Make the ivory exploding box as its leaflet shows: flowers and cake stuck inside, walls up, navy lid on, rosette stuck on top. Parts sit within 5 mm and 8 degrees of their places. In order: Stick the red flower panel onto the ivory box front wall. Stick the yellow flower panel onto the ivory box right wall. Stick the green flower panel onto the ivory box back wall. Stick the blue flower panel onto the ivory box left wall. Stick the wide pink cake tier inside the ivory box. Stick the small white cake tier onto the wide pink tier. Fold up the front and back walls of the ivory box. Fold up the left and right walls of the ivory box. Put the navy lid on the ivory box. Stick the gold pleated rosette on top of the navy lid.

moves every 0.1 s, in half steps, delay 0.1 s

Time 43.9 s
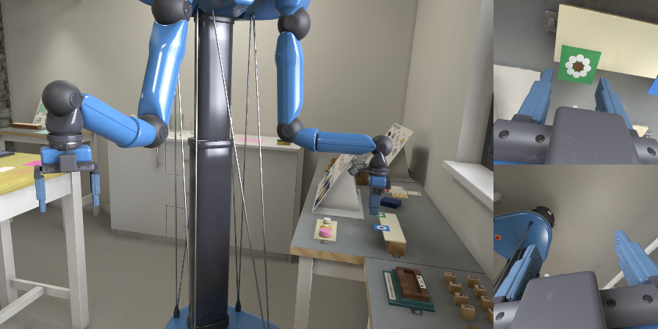C513 R401574446500600500411500453094e428540517 L611613568500600499476499403055e536545595

L500508500
hold
L498500501
L498500501500500500488
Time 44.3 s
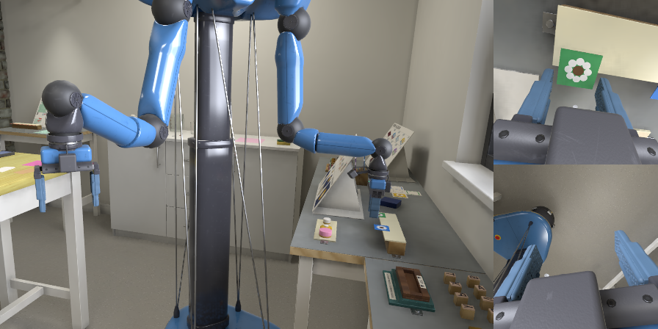C513 R401574446500600500411500453094e428540517 L611614568500600499476499403055e536545595

hold
hold
hold
hold
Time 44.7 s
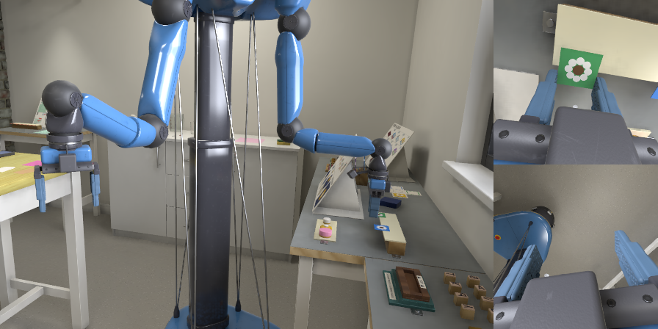C513 R401574446500600500411500453094e428540517 L611614568500600499476499403046e536545595

L500500500500500500496
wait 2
L502474499
L504446498
L508426494
L515418489501500497500
